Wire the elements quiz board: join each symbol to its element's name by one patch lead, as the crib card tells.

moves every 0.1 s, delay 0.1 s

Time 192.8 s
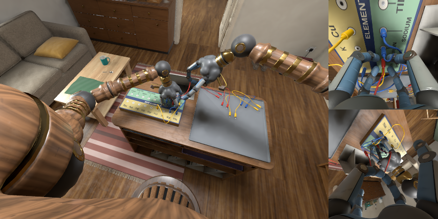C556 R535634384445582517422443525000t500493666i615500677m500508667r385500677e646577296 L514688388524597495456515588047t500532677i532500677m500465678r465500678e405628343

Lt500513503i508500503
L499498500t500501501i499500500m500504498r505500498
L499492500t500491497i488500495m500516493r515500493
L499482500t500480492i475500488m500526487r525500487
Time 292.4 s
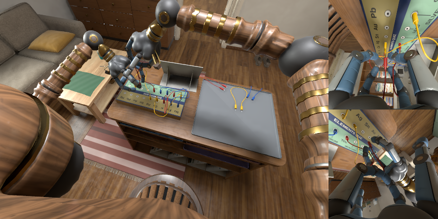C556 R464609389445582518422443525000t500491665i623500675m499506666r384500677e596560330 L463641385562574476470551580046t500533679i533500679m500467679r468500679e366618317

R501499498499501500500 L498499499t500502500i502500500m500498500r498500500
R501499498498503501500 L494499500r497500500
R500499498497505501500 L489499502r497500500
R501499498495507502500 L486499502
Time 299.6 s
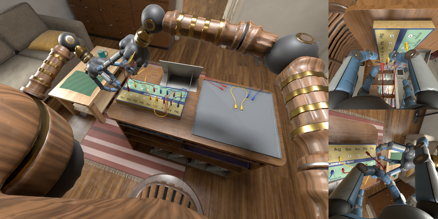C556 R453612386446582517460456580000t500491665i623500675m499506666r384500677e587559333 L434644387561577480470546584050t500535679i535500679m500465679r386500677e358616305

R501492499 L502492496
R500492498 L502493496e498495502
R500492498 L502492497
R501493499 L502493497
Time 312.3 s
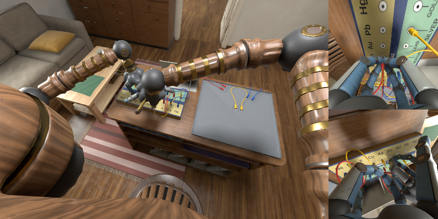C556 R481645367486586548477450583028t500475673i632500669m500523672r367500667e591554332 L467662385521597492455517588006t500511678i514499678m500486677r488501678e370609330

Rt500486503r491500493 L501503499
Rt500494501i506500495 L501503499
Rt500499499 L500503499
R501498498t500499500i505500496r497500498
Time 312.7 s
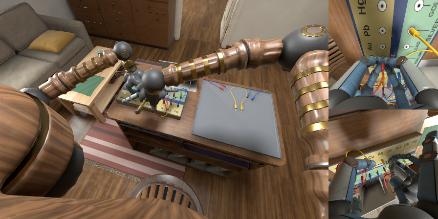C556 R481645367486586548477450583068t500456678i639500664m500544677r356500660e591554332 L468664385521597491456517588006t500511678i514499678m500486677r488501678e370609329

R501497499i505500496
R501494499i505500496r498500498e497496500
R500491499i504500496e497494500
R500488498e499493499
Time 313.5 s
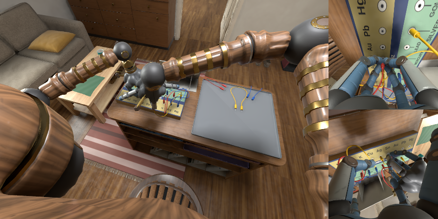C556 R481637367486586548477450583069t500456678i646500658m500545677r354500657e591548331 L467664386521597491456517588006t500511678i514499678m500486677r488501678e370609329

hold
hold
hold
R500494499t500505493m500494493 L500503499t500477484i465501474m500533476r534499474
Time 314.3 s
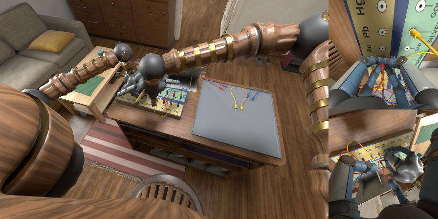C556 R482627367486586548477450583045t500468664i646500658m500532663r354500657e593542330 L467666386521598492456516588005t500511677i513499678m500486677r489501677e370611329

R516458500m500488500e517474488
R529463503499498499500t500502500m500488500 L501501499
R540472506497495498500t500502500m500494499 L501499499
R546482509496493497500t500503500m500496499e542492478
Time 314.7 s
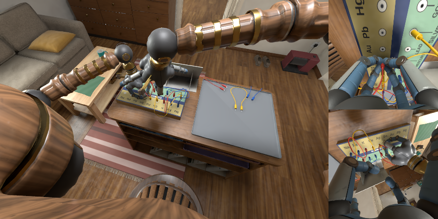C556 R494611369486588546473452583027t500473663i646500658m500519663r354500657e606533322 L468667386521598492456516588005t500511677i513499678m500486677r489501677e371611329

R549489511496493497500t500504500e540495477 Le499497502
R550494512497493497500t500506500e538501478
R550498512497492496500t500505500m500499500e537506479 L500499499
R550502513496492496500t500505500e531508481
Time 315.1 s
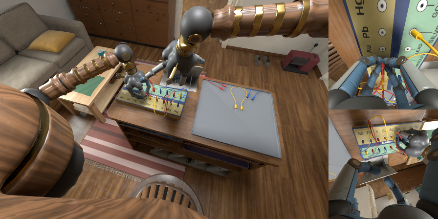C556 R515608374485591540461458582019t500479663i646500658m500518663r354500657e623532312 L467666386520598492456516588005t500511677i513499678m500486677r489501677e370610329

R549503514496493497500t500501499m500498499r501500501e527509482
R548505515496493497500t500504497i496500504m500493496r505500504e525510483
R548506515496492496500t500501499i500501500m500499499r501500500e522511485
R548507515496492496500t500503499i497500503m500496498r503500502e519512487
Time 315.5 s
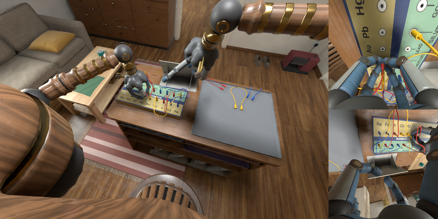C556 R536611381485594532449465578011t500483661i644500659m500514660r357500660e635536303 L467667386520598492456516588005t500511677i513499678m500486677r489501677e370610329

R548509515497493496500t500500502i502500498m500504502r497500497e516514489
R547511515497493496500m500503502r497500498e513513491
R547511515496493497500e510512493
R547512516496493497500i503500497e508513495
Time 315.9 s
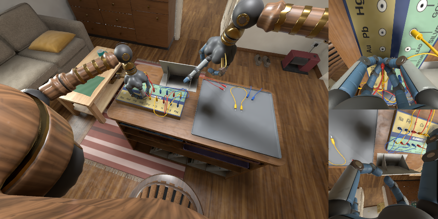C556 R558616388486596524438472573014t500483663i643500660m500517662r354500657e642541298 L467666386521598492456516588005t500511677i513499678m500486677r489501677e369610329

R546514516497492496500e506513497
R546515515497492496500
R545516515497493496500
R544518515497493496500
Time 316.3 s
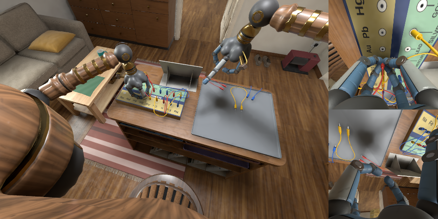C556 R578623395488598517428480566015t500483663i643500660m500517662r354500657e645547297 L467666386520598492456516588005t500511677i513499678m500486677r489501677e369610329

R543520515497493496500e497512506
R541523514497493496500
R540525514497493496500
R539529513497492496500
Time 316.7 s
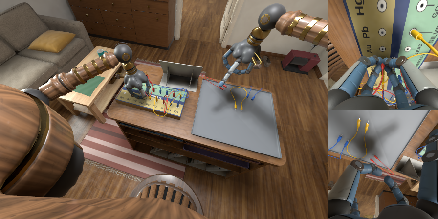C556 R597633402491599510420487558015t500483663i643500660m500517662r354500657e644554299 L467666385520598492456516588005t500511677i513499678m500486677r489501677e369610329

R536532512497492495500e489519514
R531535511497493495500e487517514
R525537509497493496500e486520514
R517537506498493496500e486522514 Le502501502
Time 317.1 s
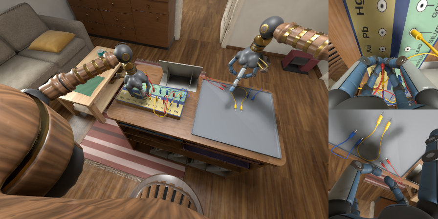C556 R611649407496600503412494548015t500483663i643500660m500517662r354500657e639562304 L467666385520598492456516588005t500511677i513499678m500486677r489501677e369610329

R511534503498493496500e486520513
R505524501498495496500
R501515499499497497500
R499506499
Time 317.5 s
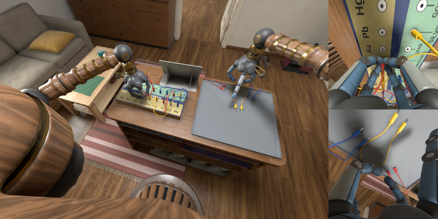C556 R614660408500600500409500541015t500483663i643500660m500517662r354500657e636568307 L467666385520598492456516588005t500511677i513499678m500486677r489501677e369610329

R500501499
hold
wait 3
R499499499
hold
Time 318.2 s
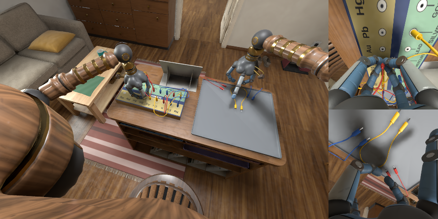C556 R614661408501600500409500541015t500483663i643500660m500517662r354500657e635568308 L467666385520598492456516588005t500511677i513499678m500486677r489501677e369610329

hold
hold
R500504500500499500500 Lt500480485i468501475m500530477r531499476
R500509500500498500500 L500497499t500497494i488501489m500511490r511499490
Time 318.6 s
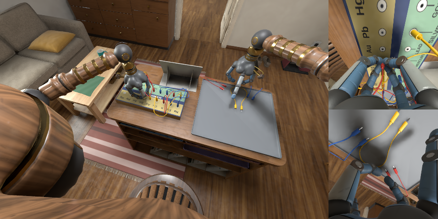C556 R614661408501600500409500540015t500483663i643500660m500517662r354500657e635569308 L467666385520598492456516588005t500511677i513499678m500486677r489501677e369610329

R500512500500498500500 L500491499t500516501i512501499m500488500r486499500
R500513499500498500500 L500482499t500518501i521501501m500479503r477498502
R499514499500497501500 L500469499t500523503i523500503m500477504r474498503
R500514499501497501500 L501462498t500512502i515500503m500485503r483499503
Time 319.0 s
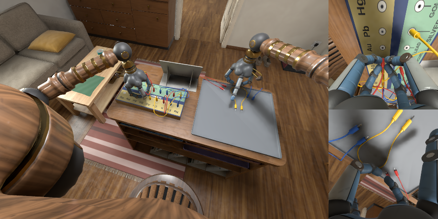C556 R614667409500600499407500537015t500483663i643500660m500517662r354500657e634573309 L467661385520598492456516588034t500527678i526500677m500473677r475500677e369606330

R500514499501497500500 L501457499t500505501i505500501m500495501r494500501
R500514499e492508505 L501456499499500499500r501500500e500476512
R500514500500498500500e491507506 L501456499499500497500m500501500
R500513500500497500500 L500456500498500494500r501500500
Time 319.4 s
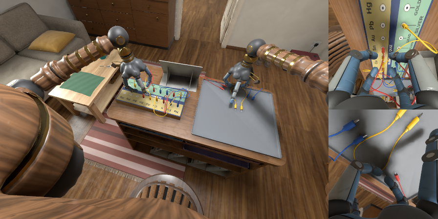C556 R613674409500600500406500533015t500483663i643500660m500517662r354500657e632577310 L467643385521597492456517588051t500535679i535500679m500464679r465500679e367597334

R500513499501497500500 L498456502497500492500
R501512498501498500500 L497457506497500491500
R501509498500498500500 L494463515497500490500e500492503
R500506499 L490472525497500490500
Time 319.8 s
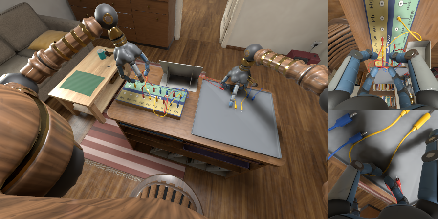C556 R613680409500600500404500529015t500483663i643500660m500517662r354500657e631580310 L466623388533594489458525588051t500535679i535500679m500465679r465500679e366593334

L487485532497500490500
L486497534497500491500
L489502527498500493500
Rm500501501 L493502518499499495500
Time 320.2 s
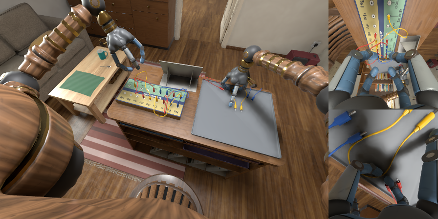C556 R614681410500600500404500529014t500483662i643500660m500517662r354500657e631581310 L461618402546587485463535586051t500535679i535500679m500465679r465500679e369595336

L497501508
Rt500499501
hold
Rt500499502m499502502
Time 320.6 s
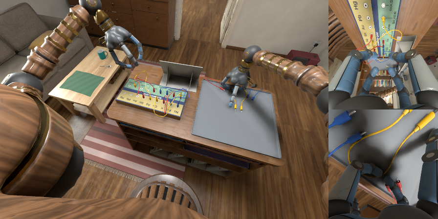C556 R614681410500600500404500529014t500483662i643500660m500517662r354500657e631581310 L459619405549586484463536586051t500535679i535500679m500465679r465500679e369596336

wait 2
Rt500502501i503500497m500498501
Rt500505500m500496500
R500502498m500495500
Rt500505500m500495500
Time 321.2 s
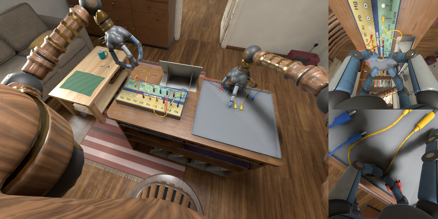C556 R614681410500600500404500529007t500487662i643500660m500514662r354500657e631581310 L459619405549586485463536586051t500535679i535500679m500465679r465500679e369596336

Rt500504501m500496501
Rt500504501m500496501
Rt500504501m500496501
Rt500504500m500495501
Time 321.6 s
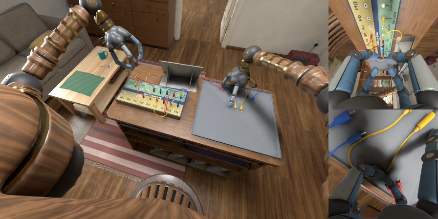C556 R614681410500600500404500529000t500492662i643500661m500509663r354500657e631581310 L459619405549586485463536586051t500535679i535500679m500465679r465500679e369596336

Rm500494502
Rt500502499i503500497m500497498r501500501
Rt500505496i501500499m500493495r504500504
Rt500508494i496500503m500491492r507500506
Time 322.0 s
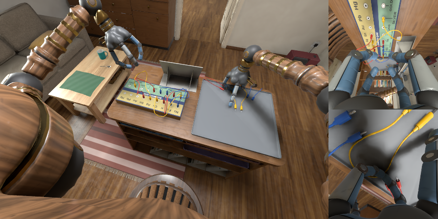C556 R614680410500600500404500529000t500492664i642500661m500508664r354500658e631581310 L460619405549586485463536586051t500535679i535500679m500465679r465500679e369596336

R500502498i493500505r507500506
R500497498i493500506r508500506 L501499499
R501490496i494500504r508500506 L500500499
R502477493501500501500i496500503r508500506 Le500496502
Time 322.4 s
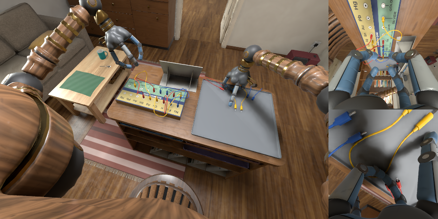C556 R613679409500600499404500529000t500493664i634500668m500508664r363500665e632579310 L459619405549586485463536586051t500535679i535500679m500465679r465500679e369596336

R503466488i496500502r508500505e515481489
R504459480501500501500i495500503r508500505e520475485
R505456475500500502500i497500502r507500504e522476481
R506455473500500502500i495500503r508500504e522477478 L501499499e503501503
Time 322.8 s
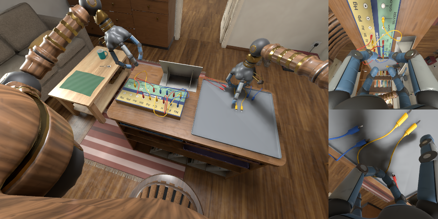C556 R615664403499600501404499529000t500493664i628500672m500508664r373500671e642568301 L459619405549586485463536586051t500535679i535500679m500465679r465500679e368595335

R506455472500500502500e520477477
R506453473499500502500i498500501r506500503e517475478
R505452475499500503500i498500501r506500503e514476480
R504451477i498500501e511476482
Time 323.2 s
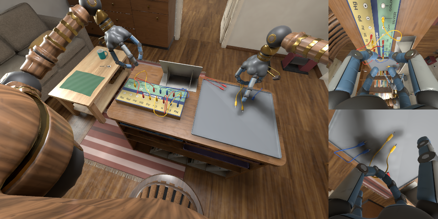C556 R617644392497600502404496529000t500493664i624500674m500508664r380500675e652556290 L459618405549586485463536586051t500535679i535500679m500465679r465500679e368594336

R504450479500500502500e509476483
R503450482500500502500i498500501e506478486
R501449484499500502500i498500501e503477488
R500448485499500502500e501477490
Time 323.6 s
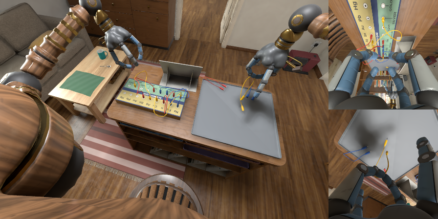C556 R618622383494600503404494529000t500493664i622500675m500508664r384500677e656544281 L459619405549586485463536586051t500535679i535500679m500465679r465500679e368595336

R499447487499500502500e499477492
R497447489499500503500i499500500e497477494
R495447490e495477496
R493447492500500502500i498500500e493478499
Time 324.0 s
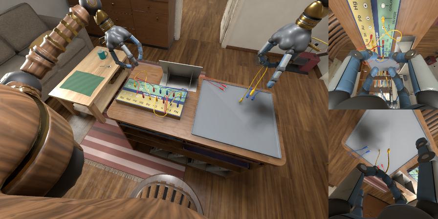C556 R617599378492600503405491529000t500493664i620500675m500508664r384500677e655533276 L459619405549586485463536586051t500535679i535500679m500465679r465500679e368595336

R489448494i497500501e491478501
R486449495500500502500i496500502e489478504
R482450496500500502500e487479508
R477453497e485480510
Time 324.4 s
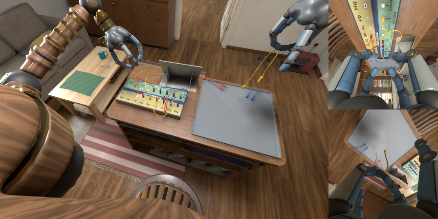C556 R612576376489599504405489529000t500493664i617500677m500508664r384500677e652522275 L459619406549586485463536586051t500535679i535500679m500465679r465500679e369594336

R473455498500500502500e483480512
R467460500500500502500e482485516
R462465502500500502500e484498522
R457471503e482500526
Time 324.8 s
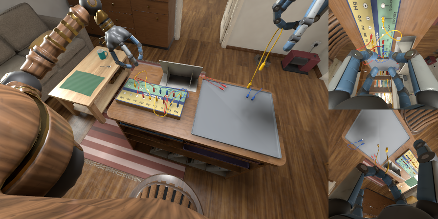C556 R598557376487599504405487529000t500493664i616500677m500508664r384500677e645516281 L459619406549586485463536586051t500535679i535500679m500465679r465500679e369594336

R455477504500500501500e479495524
R452481504501500502500e477491522
R451485504e476492522
R450489504501500502500e476502528
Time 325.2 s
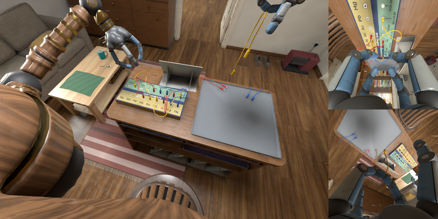C556 R577548378485599505406485529000t500493664i616500677m500508664r384500677e635511290 L459619405549586485463536586051t500535679i535500679m500465679r465500679e369594336

R449492505e477510530
R450496506500500502500e474507529
R450497506501500502500e472501525
R449498505501500502500e471499522
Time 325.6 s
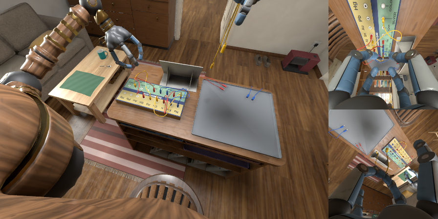C556 R554545381483598505406483529000t500493664i616500677m500508664r384500677e624513301 L459619405549586485463536586051t500535679i535500679m500465679r465500679e369594336

R449498504501500502500e469499522
R449499505501500502500
R450501506501500502500e467514528
R450503507501500502500
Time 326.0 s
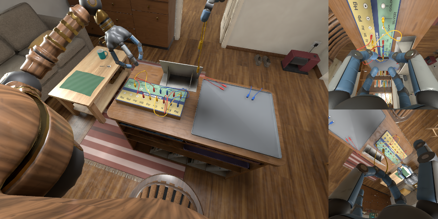C556 R531544385481598506406481529000t500493664i616500677m500508664r384500677e610514312 L460618405549586485463536586051t500535679i535500679m500465679r465500679e369594336

R450504508501500502500
R449503507502500502500e462503518
R449503506502500502500e461502516
R452503506501500502500e461503514
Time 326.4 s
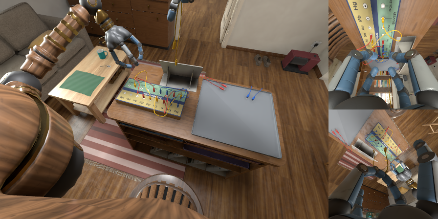C556 R508546388479598506407478529000t500493664i616500677m500508664r384500677e593515320 L460619405549586485463536586051t500535679i535500679m500465679r465500679e369594336

R454503507501500502500e460504513
R457503507502500502500e462505511
R461503507e463506509
R466503506e464505507
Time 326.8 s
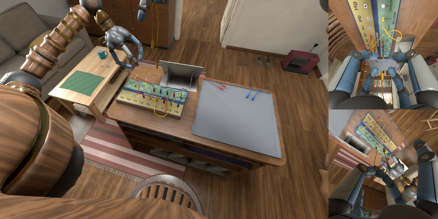C556 R487548392477597507407476529000t500493664i616500677m500508664r384500677e576517324 L460619405549586485463536586051t500535679i535500679m500465679r465500679e369594336

R470502505501500502500e468505506
R476501504e473505504
R482501504e476504503
R487501502
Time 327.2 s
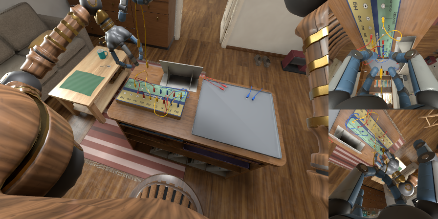C556 R474549395476597507408475529000t500493664i616500677m500508664r384500677e565518326 L460619405549586485463536586051t500535679i535500679m500465679r465500679e370594336

R493500500
R498499499
hold
R501499498
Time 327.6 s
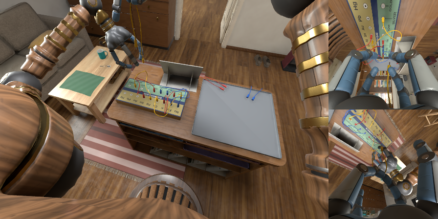C556 R471550396475597507408474529000t500493664i616500677m500508664r384500677e562518326 L460619405549586485463536586051t500535679i535500679m500465679r465500679e370594336

hold
hold
hold
hold
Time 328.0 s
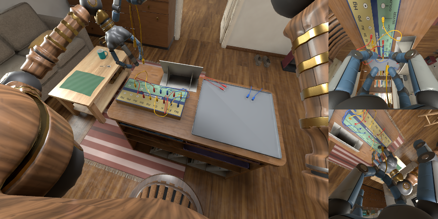C556 R471550396475597508408474529000t500493664i616500677m500508664r384500677e562518326 L460619405549586485463536586051t500535679i535500679m500465679r465500679e369594336

R502499497
hold
hold
hold
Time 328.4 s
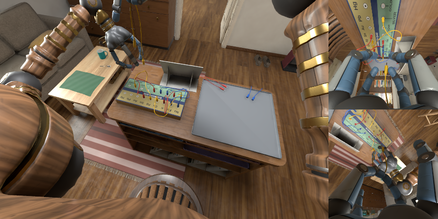C556 R471550396475597508408474529000t500493664i616500677m500508664r384500677e563518326 L460619405549586485463536586051t500535679i535500679m500465679r465500679e369594336

hold
hold
hold
hold
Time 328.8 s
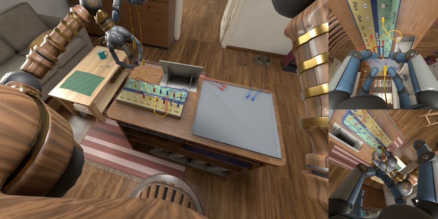C556 R471550396475597508408474529000t500493664i616500677m500508664r384500677e563518326 L460619405549586485463536586051t500535679i535500679m500465679r465500679e370594336

hold
hold
hold
hold
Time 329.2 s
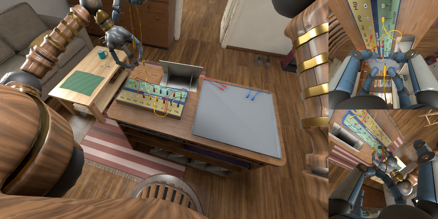C556 R471550396475597508408474529000t500493664i616500677m500508664r384500677e563518326 L460619405549586485463536586051t500535679i535500679m500465679r465500679e369594336

hold
hold
L509496497502501499500t500495500i495500500m500506500r505500500
L517494495504501498500
L522495494505500498500t500495500i495500500m500506500r505500500
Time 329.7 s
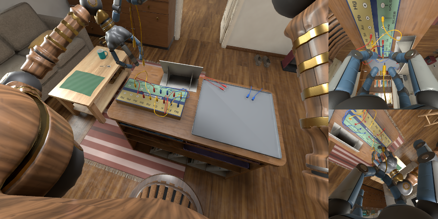C556 R471550396475597508408474529000t500493664i616500677m500508664r384500677e563518326 L463618405550586486464535587046t500532679i533500679m500467679r467500679e370595336

L523496493505500498500t500494500i495500500m500506500r505500500
L519497493504500499500t500495500i495500500m500506500r505500500
L512498495502500499500t500494500i495500500m500506500r505500500e502500502
L505499497501500499500t500494500i494500500m500506500r505500500
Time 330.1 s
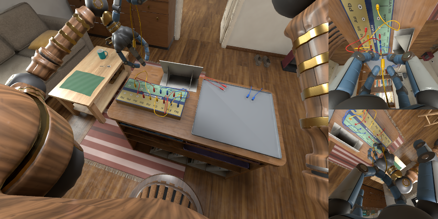C556 R471550396475597508408474529000t500493664i616500677m500508664r384500677e563518326 L471617403551586491465530589032t500526679i527500679m500474679r473500679e371597337

Lt500494500i494500500m500506500r505500500
Lt500494500i494500500m500506500r506500500
Lt500494500i494500500m500507500r506500500
Lt500494499i494500499m500507499r506500499
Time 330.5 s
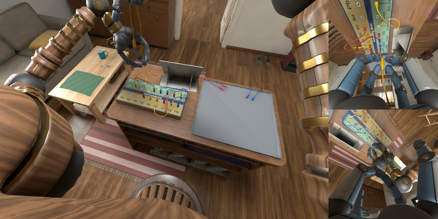C556 R471550396475597508408474529000t500493664i616500677m500508664r384500677e563518326 L472617403552585492465530589018t500518679i521500679m500481680r479500679e371597337

Lt500494499i494500499m500507499r506500499
Lt500494500i494500500m500507499r506500500
Lt500500499i499500500m500501499
Lt500501499i500500499r505500500
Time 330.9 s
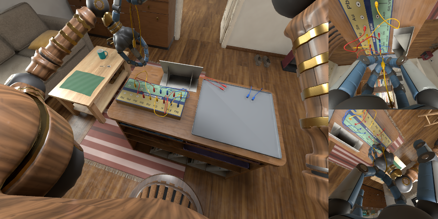C556 R471550396475597508408474529000t500493664i616500677m500508664r384500677e563518326 L472617403552585492465530589009t500514680i516500680m500485681r485500679e371597337

Lt500493496i491500495m500510495r506500496
Lt500485493i481500489m500520489r516500490
Lt500478488i471500482m500529482r525500482
Lt500478486i470501480m500531479r527500481
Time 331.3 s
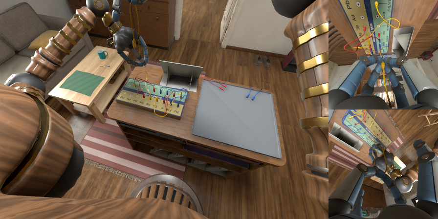C556 R471550396475597508408474529000t500493664i616500677m500508664r384500677e563518326 L472617403552585492465530589006t500513679i515499679m500487679r488500678e371597337

Lt500479487i471501481
Lr525500482
Lm501530480
R501500498 L502500499
